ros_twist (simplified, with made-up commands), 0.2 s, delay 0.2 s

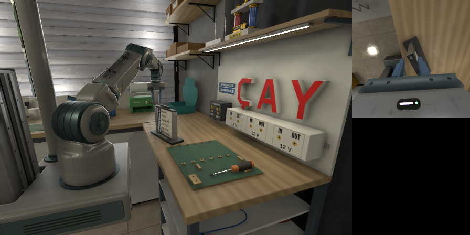R 361 606 1106, -1 0 -100, 100 -2 -1, 35. Base. Camera 193 -513 1285, 25 93 -25, 96 -27 -2

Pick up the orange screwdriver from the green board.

twist: {linear: {x: 0.088, y: -0.208, z: 0.009}, angular: {x: 0.24, y: 0.00, z: 0.49}}
gripper: {position: 0.044}
cmd_vel: {linear: {x: 0.000, y: 0.000}, angular: {z: 0.00}}
